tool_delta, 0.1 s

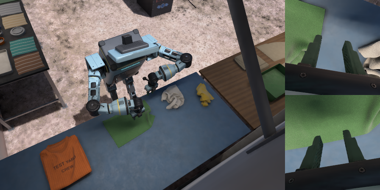R 36 1363 701, -1 100 0, 83 1 56, 37. L 151 1391 958, -3 100 -3, 82 4 58, 38. Base. Camera 2323, 5 83 56, 100 -6 0

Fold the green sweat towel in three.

R487544517501501501500 L507484515501500500500 B500500500
